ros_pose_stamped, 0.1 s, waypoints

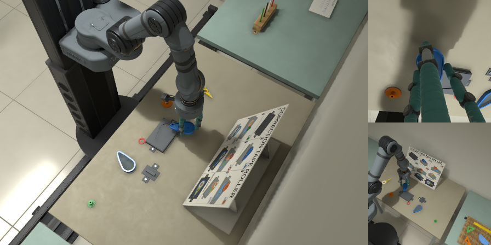R 503 -49 59, 1 0 -100, 83 -55 0, 55. Camera 826 -633 1308, -24 41 -88, 84 54 3
pose: {position: {x: 0.5026, y: -0.0486, z: 0.0586}, orientation: {x: 0.881, y: 0.474, z: 0.003, w: 0.001}}
gripper: {position: 0.0553}

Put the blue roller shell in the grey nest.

pose: {position: {x: 0.4779, y: -0.0593, z: 0.0596}, orientation: {x: 0.761, y: 0.649, z: 0.000, w: 0.002}}
gripper: {position: 0.0495}
